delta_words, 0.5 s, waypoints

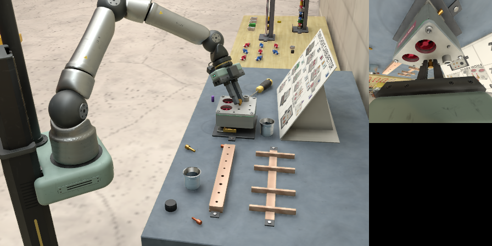R 163 641 1373, 36 81 -47, 79 0 61, 13. Base. Camera 746, -2 47 88, 100 4 0

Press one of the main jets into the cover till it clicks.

R down 1 open 15 B500500500
